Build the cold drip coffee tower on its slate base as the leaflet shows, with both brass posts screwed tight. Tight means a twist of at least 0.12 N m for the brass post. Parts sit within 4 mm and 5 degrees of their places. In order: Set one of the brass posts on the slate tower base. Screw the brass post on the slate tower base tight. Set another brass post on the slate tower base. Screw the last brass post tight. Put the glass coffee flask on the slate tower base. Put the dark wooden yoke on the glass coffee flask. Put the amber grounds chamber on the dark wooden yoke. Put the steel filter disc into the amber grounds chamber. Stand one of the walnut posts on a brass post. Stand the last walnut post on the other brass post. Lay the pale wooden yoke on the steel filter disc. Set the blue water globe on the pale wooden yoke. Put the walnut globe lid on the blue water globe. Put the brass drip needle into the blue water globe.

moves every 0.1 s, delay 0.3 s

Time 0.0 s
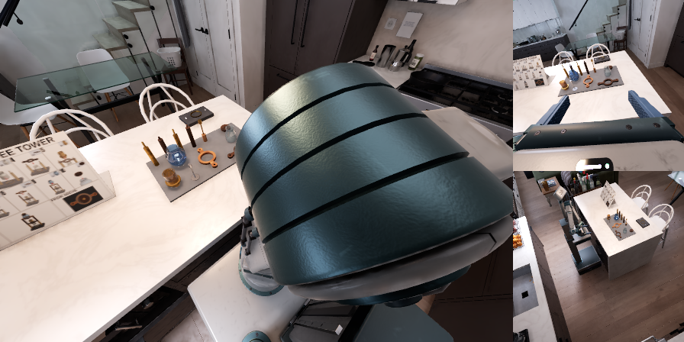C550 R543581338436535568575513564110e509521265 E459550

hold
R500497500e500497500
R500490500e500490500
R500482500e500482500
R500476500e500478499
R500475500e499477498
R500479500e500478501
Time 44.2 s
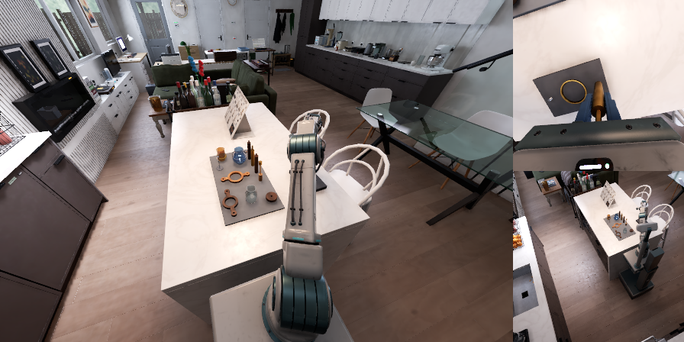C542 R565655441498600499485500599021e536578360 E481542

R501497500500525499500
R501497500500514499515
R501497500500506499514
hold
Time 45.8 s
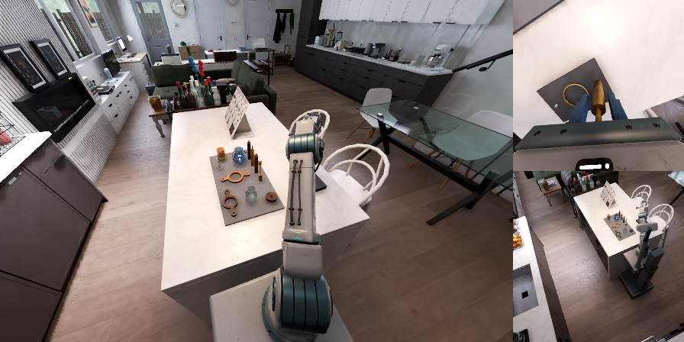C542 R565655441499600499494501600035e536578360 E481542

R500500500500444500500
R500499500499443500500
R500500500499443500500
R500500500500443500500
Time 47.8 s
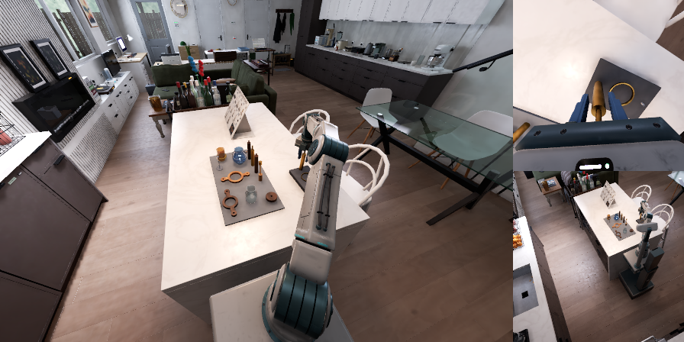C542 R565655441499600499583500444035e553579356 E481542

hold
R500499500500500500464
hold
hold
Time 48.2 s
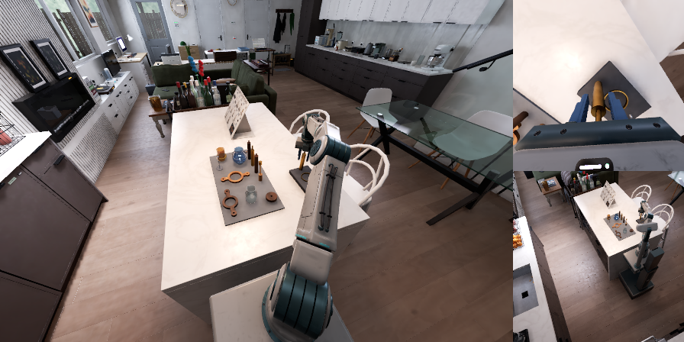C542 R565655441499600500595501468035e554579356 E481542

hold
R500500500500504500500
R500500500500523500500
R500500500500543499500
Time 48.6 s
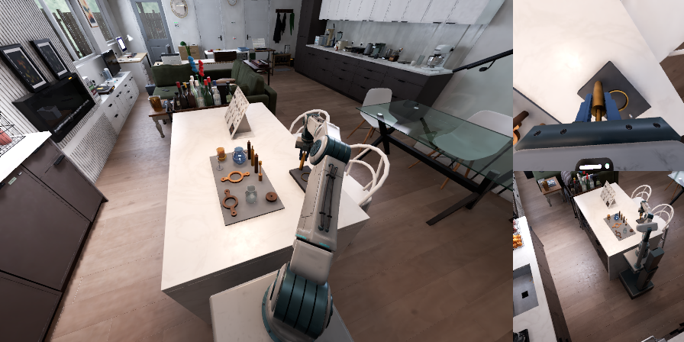C542 R565655441499600500595501468021e554579356 E481542

R500500500501554499500
R500499500501556499500
R500499500500556499500
R500499500500556499500
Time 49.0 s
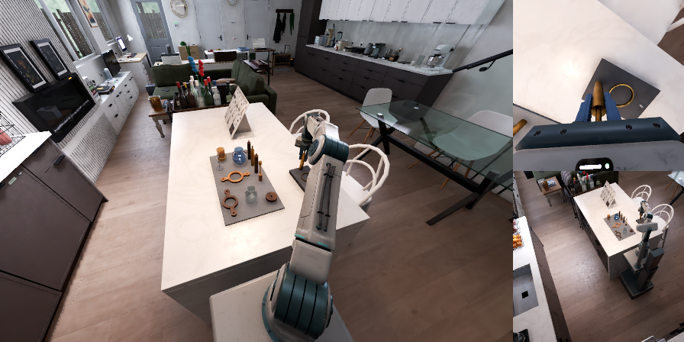C542 R565655441499600500574501433021e553579356 E481542

R500499500501556499500
R500499500501556499500
R500499500500556499500
R500499500500556499500
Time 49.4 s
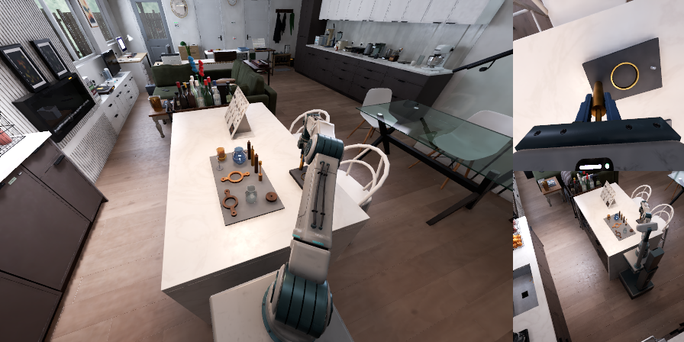C542 R565655441499600499503499400021e550578357 E481542

R500498500501556499500
R501498500501556499500
R501498500500556499500
R501498500500556499500
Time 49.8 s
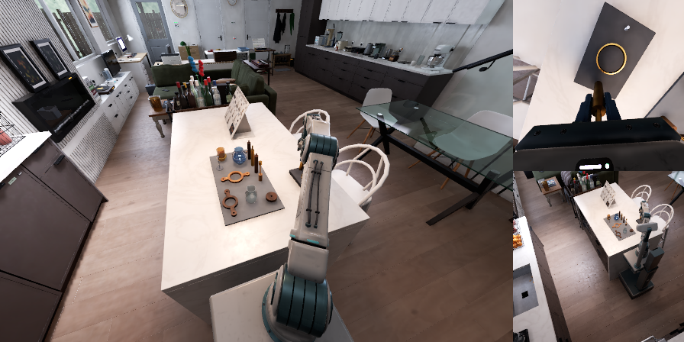C542 R565655441499600499430499429021e546577357 E481542

R500498500500556499500
R500498500500556499500
R500498500500555499500
R500498500500555499500
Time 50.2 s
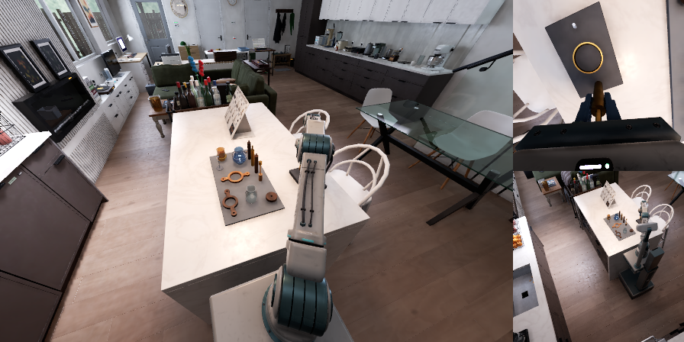C542 R565655441499600499400499501021e543577358 E481542

R500498500500556499500
R501497500500556499500
R501497500500556499500
R501497500500556499500
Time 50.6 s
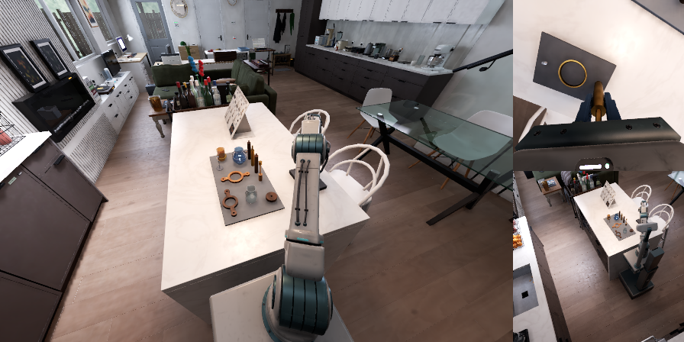C542 R565655441499600499424499565021e540578359 E481542

R501497500500556499500
R500497500500555499500
R500497500500548499500
R500497500500538499500
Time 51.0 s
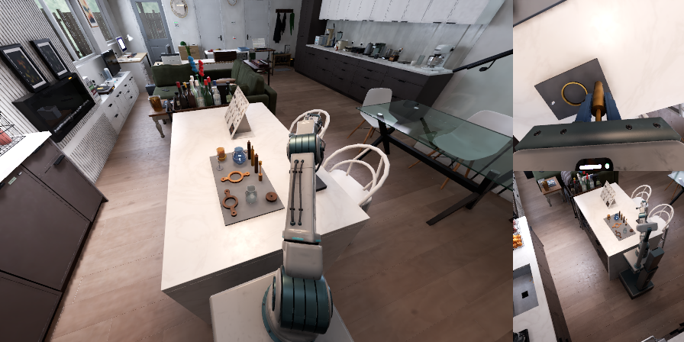C542 R565655441499600499505501600021e536578360 E481542

R500497500500525499500
R501497500500514499515
R501497500500506499514
hold
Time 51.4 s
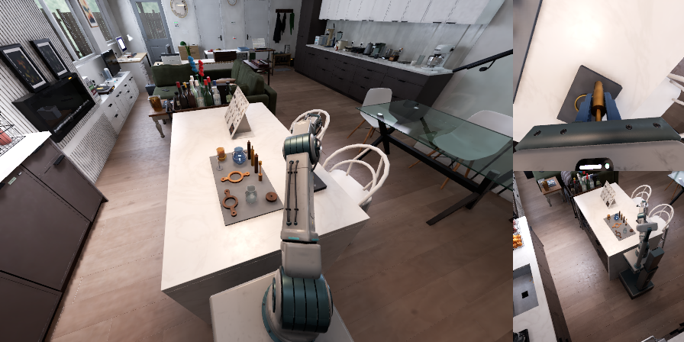C542 R565655441499600499563501578021e534579361 E481542

hold
hold
hold
hold
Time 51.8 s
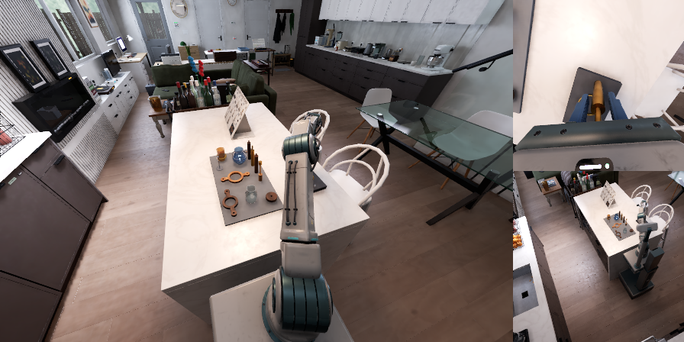C542 R565654442499600500569501572035e533579361 E481542

R500500500500477500500
R500500500500454500500
R500500500500444500500
R500500499499444500500
R499500499499443500500
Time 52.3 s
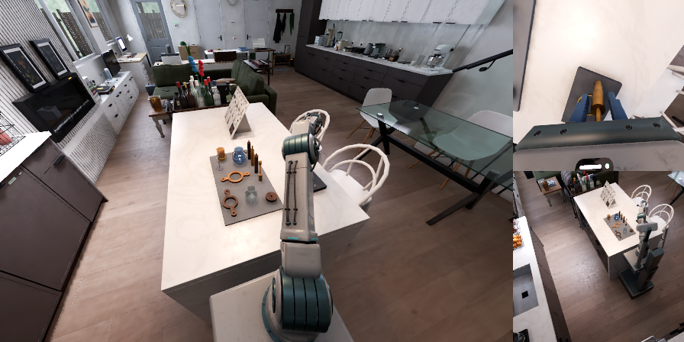C542 R565655441500600499561501579035e533579361 E481542

R500500500499443500500e505500499
R500500500500443500500
R500500500499444500500
R500499500499444500500
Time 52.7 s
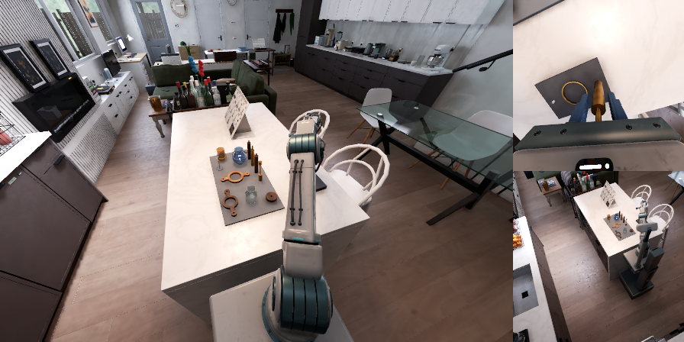C542 R565655441500600499484500599035e537578360 E481542

R500500500499443500500
R500500500500443500500
R500500500500444500500
R500500500500444500500
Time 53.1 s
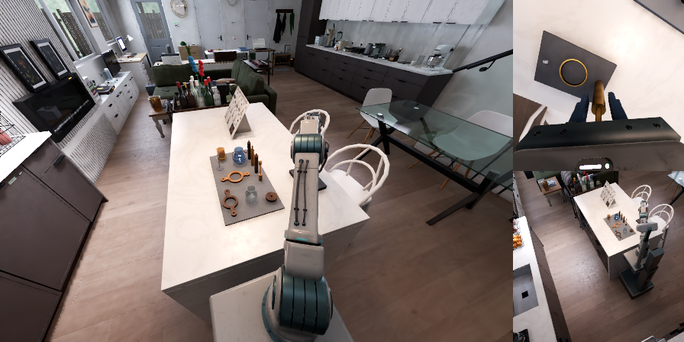C542 R565655441500600499417500556035e539578359 E481542

R500500500499443500500
R500500500499443500500
R500500500500443500500
R500500500500444500500
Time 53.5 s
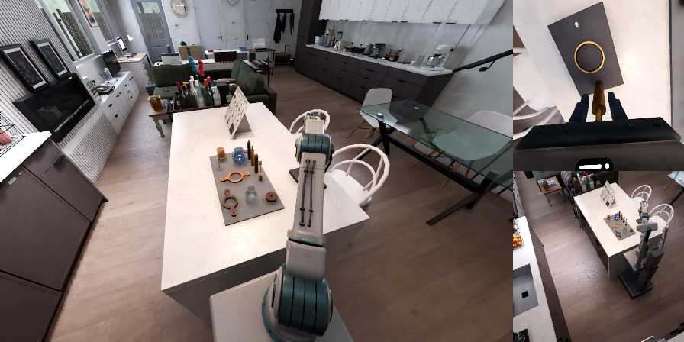C542 R565655441500600500402500478035e543577358 E481542

R500500499500444500500
R500500500499443500500
R500500500499443500500
R500500500500443500500
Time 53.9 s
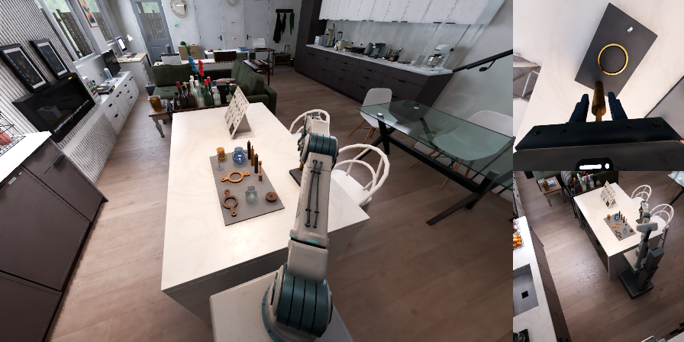C542 R565655441499600500441500419035e546577357 E481542

R500501499500444500500
R500500500500444500500
R499501500499445500500
R499500500499452500500
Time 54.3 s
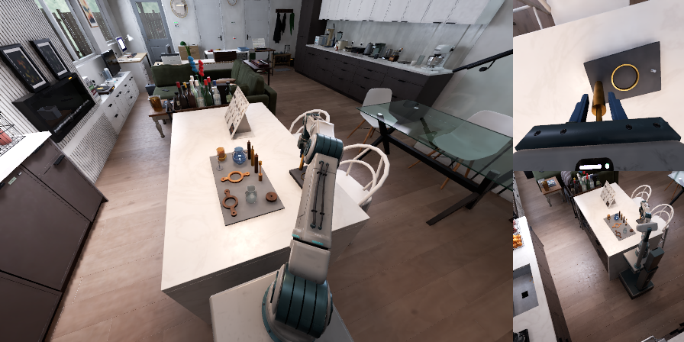C542 R565655441499600500528500404035e550578356 E481542

R500500500500462500500
R501499500500478500500
R500500500
R499500500
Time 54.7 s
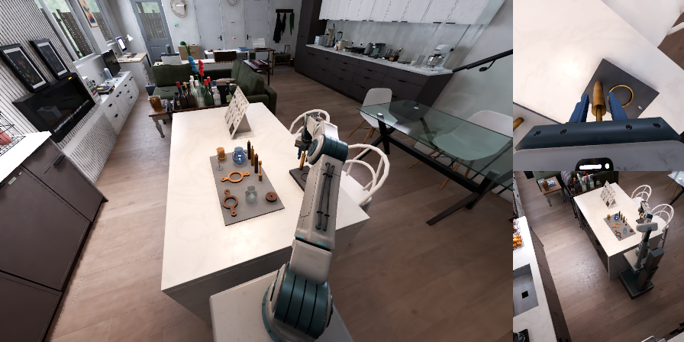C542 R565655441499600499587500450035e553579356 E481542

R499500500500501500464
hold
hold
R500500500500500500500
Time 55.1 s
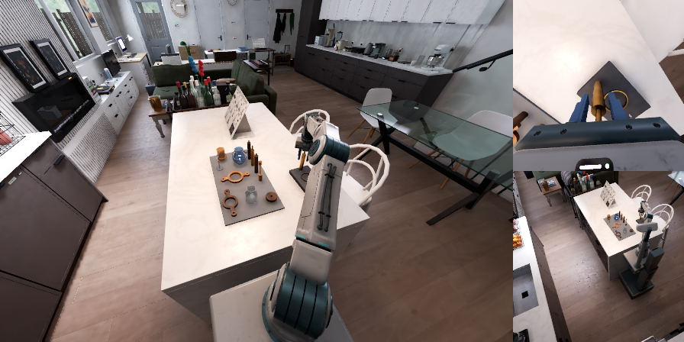C542 R565655441500600499595500468035e554579356 E481542

R500500500500503500500
R500499500500522499500
R500499500500543499500
R500499500500554499500
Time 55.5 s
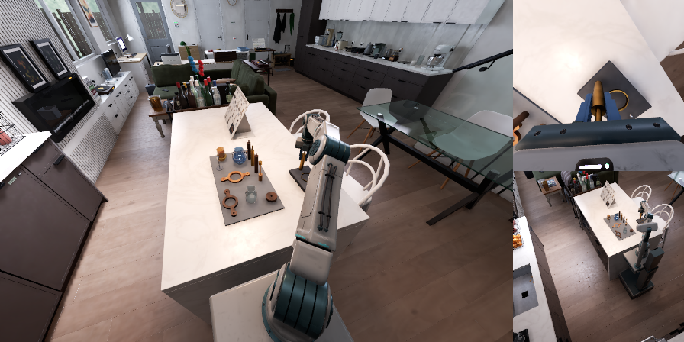C542 R565655441499600500595501468021e554579356 E481542

R500499500501556499500
R500499500501556499500
R501499500500556499500
R501499500500556499500
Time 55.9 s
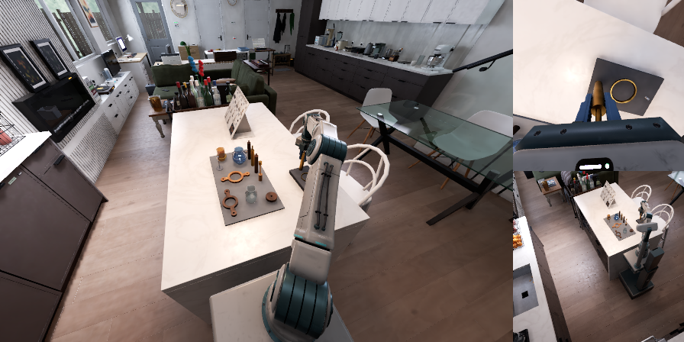C542 R565655441499600500559500420021e552578356 E481542

R501499500501556499500
R500498500500556499500
R500498500500556499500
R500498500501556499500
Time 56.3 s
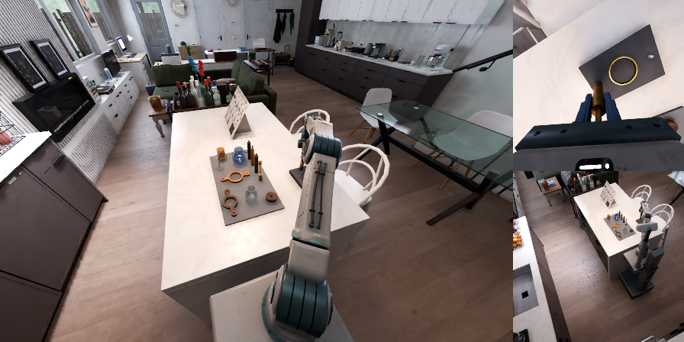C542 R565655441499600500483499401021e549578357 E481542

R500498500500556499500
R501498500500556499500
R501498500500556499500
R501498500500556499500
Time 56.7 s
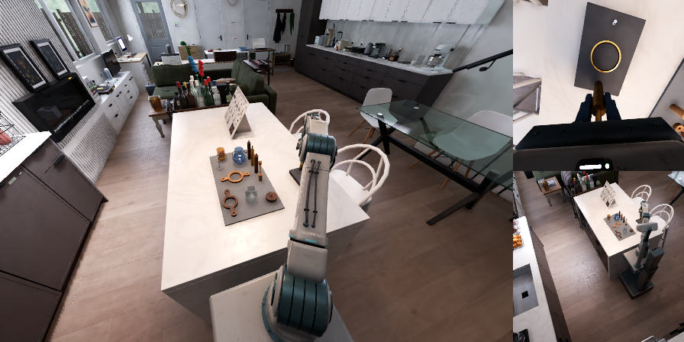C542 R565655441499600499417499444021e545577358 E481542

R500498500500556499500
R500497500500556499500
R500497500500556499500
R500497500500556499500
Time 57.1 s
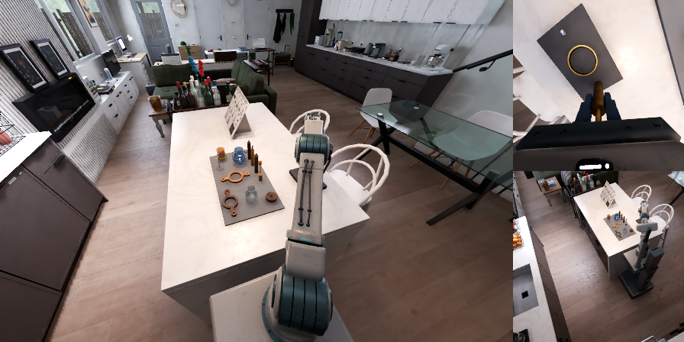C542 R565655441499600499401499511021e542577359 E481542

R500497500500556499500
R500497500500556499500
R500497500500556499500
R500497500500556499500
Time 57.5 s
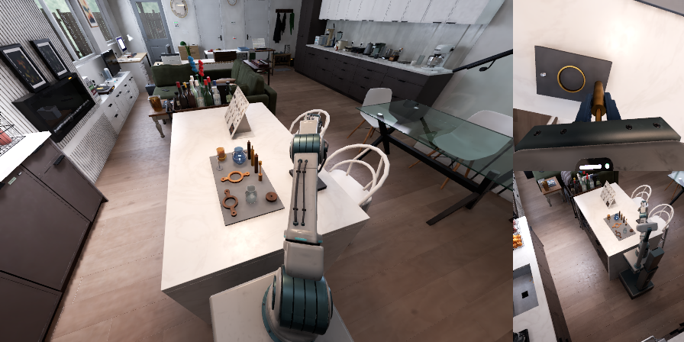C542 R565655441499600499448500585021e538578359 E481542

R500497500500554499500
R500497500500547499500
R500497500500538499500
R500497500500525499500
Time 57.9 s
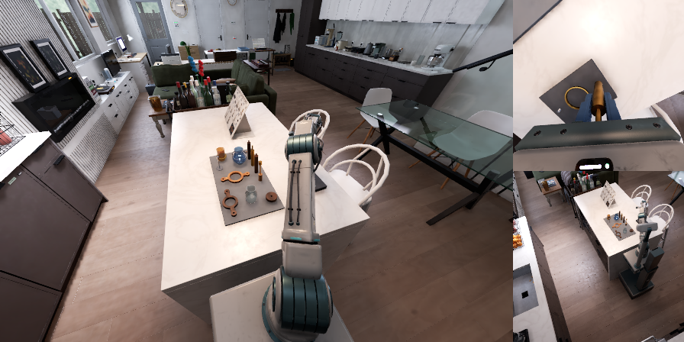C542 R565655441499600499525501597021e535579360 E481542

R500496500500514499514
R500496500500506499500
R500497500
hold
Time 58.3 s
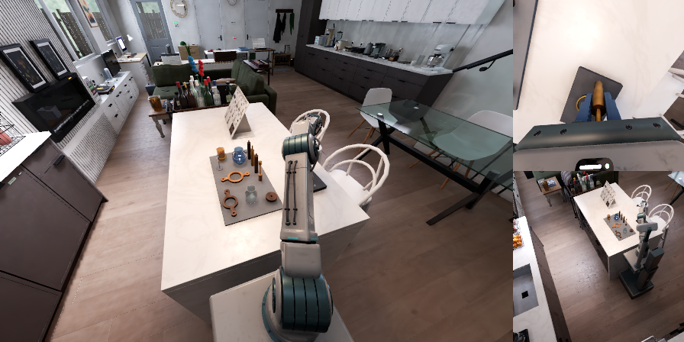C542 R565656441499600499567501574021e533580361 E481542

hold
hold
hold
R500500500500477500500
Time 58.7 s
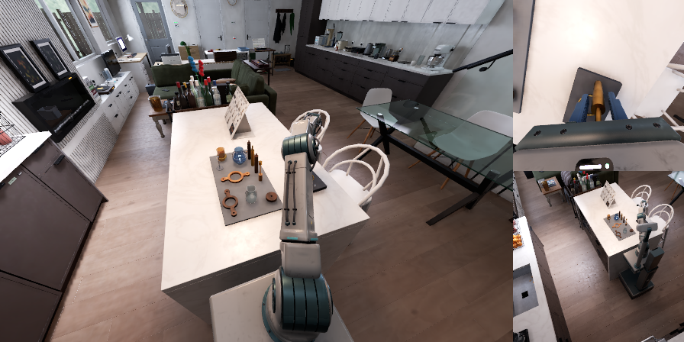C542 R565655441500600500569501572035e533579361 E481542

R500500500500455500500
R501500499500444500500
R501500499499443500500
R500500500499443500500
R500500500499444500500
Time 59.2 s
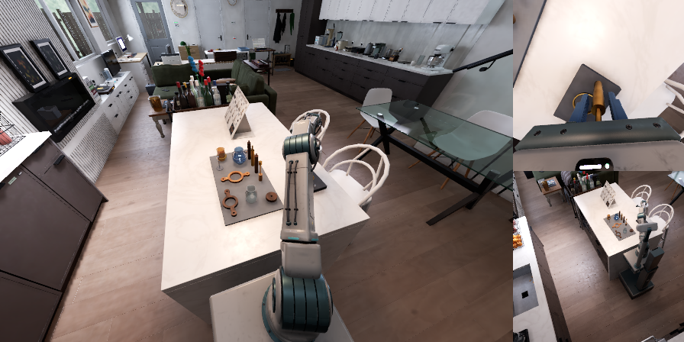C542 R565655441500600500552501585035e534579361 E481542

R500500500500444500500
R500500499500443500500
R500500499499443500500
R500500500499443500500
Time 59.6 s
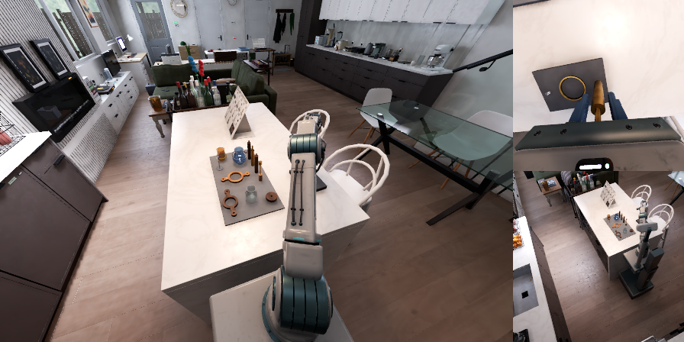C542 R565655441499600499465500593035e537578360 E481542

R501500500500444500500
R500500500500444500500
R500499500500443500500
R499500500499443500500
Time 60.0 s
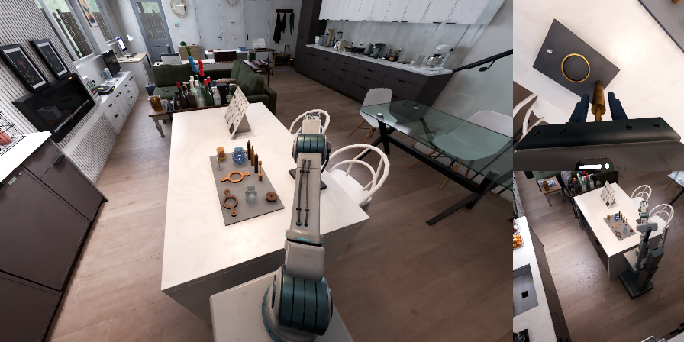C542 R565655441499600499407500538035e541577359 E481542

R500500500499444500500
R500500500500444500500
R500500500500443500500
R500500500500443500500
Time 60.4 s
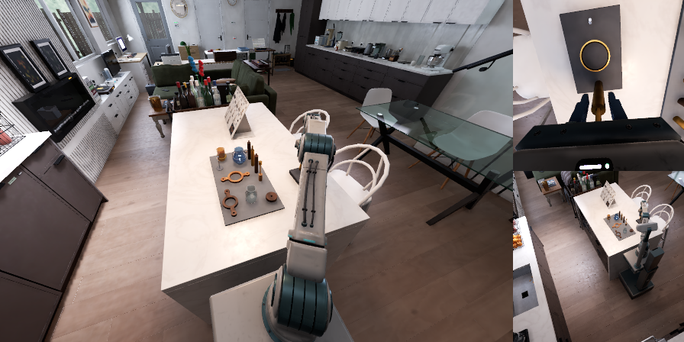C542 R565655441499600499409499459035e544577358 E481542

R500500500500443500500
R500500500500444500500
R500500500499444500500
R500501500499443500500
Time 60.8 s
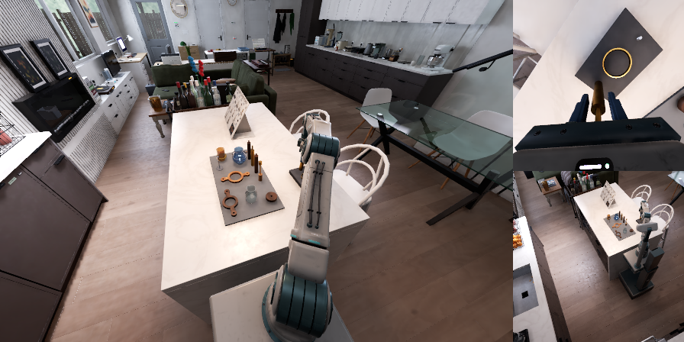C542 R565655441499600500468500405035e548577357 E481542

R500501500500443500500
R500500499500445500500
R500499500500452500500
R500500500500462500500
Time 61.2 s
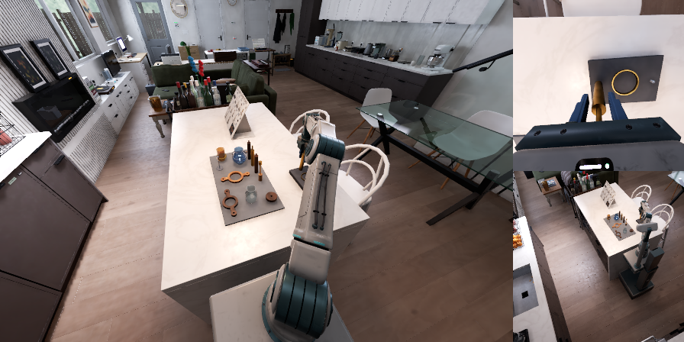C542 R565655442499600499547500412035e551578356 E481542

R500500500500479500500
R500500500500492500500
R500500500
R500500500500500500464
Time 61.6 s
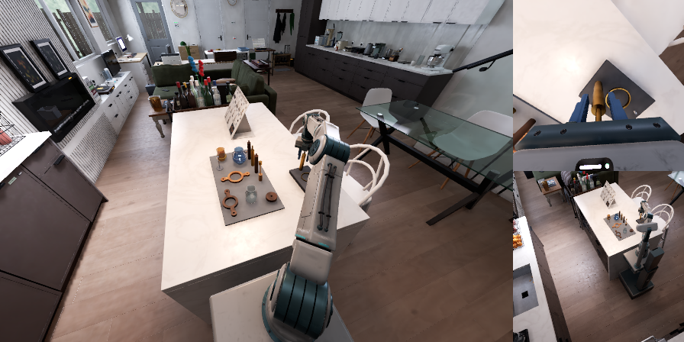C542 R565655441499600500590501456035e554579356 E481542

R500499500500501500500
hold
hold
R500500500500504500500
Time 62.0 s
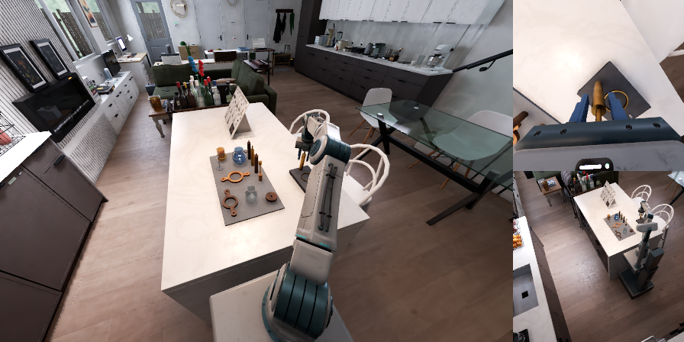C542 R565655441499600500595501469024e554579355 E481542

R500500500500522500500
R500499500500543500500
R500499500500554500500
R500499500500556500500
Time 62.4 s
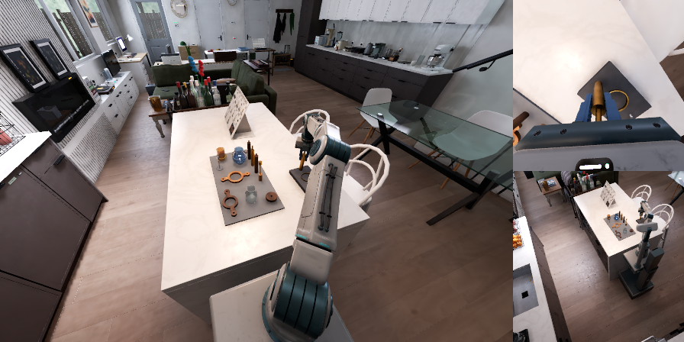C542 R565655441499600500594501466021e554579356 E481542

R500499500500556499500
R500499500501556499500
R500499500501556499500
R500499500501556499500
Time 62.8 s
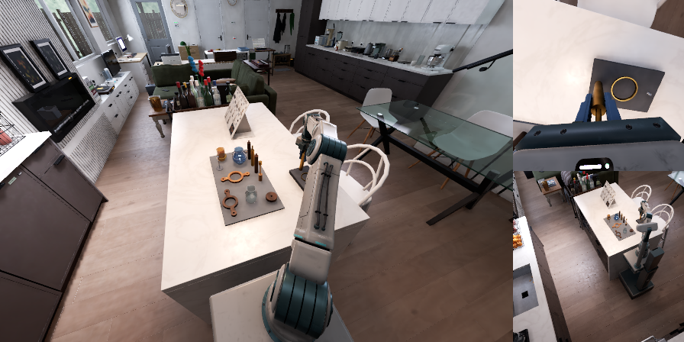C542 R565655441499600500551500414021e551578356 E481542

R500498500501556499500
R500498500501556499500
R500498500501556499500
R500498500501556499500
